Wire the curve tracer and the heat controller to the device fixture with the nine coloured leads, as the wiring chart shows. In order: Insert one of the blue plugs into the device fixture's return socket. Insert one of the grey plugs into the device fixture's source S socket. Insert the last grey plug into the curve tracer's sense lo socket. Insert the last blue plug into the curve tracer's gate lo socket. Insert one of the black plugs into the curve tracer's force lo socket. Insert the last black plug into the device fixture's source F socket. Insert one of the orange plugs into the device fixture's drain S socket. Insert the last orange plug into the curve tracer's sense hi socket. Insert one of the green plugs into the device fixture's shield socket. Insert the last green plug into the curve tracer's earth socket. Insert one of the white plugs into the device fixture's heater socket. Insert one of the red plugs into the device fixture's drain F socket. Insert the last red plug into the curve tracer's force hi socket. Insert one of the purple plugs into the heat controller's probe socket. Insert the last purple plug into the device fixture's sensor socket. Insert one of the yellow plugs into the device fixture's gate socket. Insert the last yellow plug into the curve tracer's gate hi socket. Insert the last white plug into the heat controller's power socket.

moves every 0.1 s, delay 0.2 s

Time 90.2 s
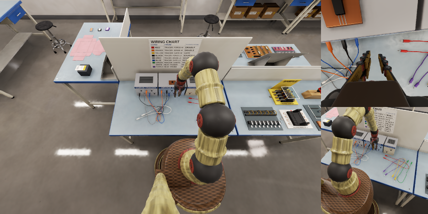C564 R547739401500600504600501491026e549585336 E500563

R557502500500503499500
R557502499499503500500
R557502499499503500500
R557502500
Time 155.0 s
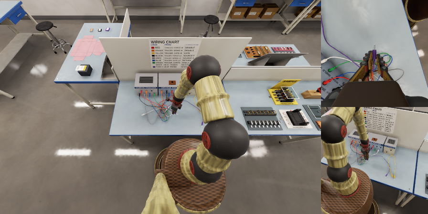C564 R534741359499600500467500405011e540574320 E500563

R537493523500461496500
R536496524501461495500
R536498524502461496500
R536498524503461496500
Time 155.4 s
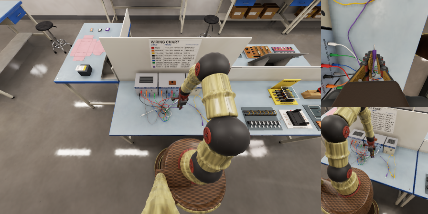C564 R549738370503600501526500403011e548575323 E500563

R536498523503461496500
R535499524503461497500
R534502524503462498500
R532506523503464498500
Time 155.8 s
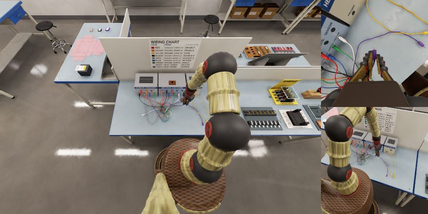C564 R564738380506600507575500434011e556577326 E500563

R529510521504465498500
R521521519504468499500
R512535516503473499500
R505539518502482499500
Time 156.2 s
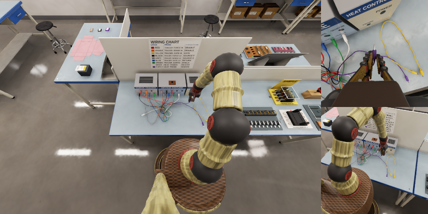C564 R576742390502599513598501481011e565584331 E500563

R501532524502492499500
R499519524
R498508518
R499500510
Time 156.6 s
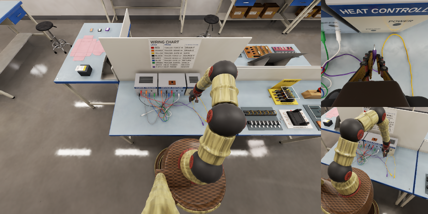C564 R578758399500599515600500503011e567599338 E500563

hold
hold
hold
hold
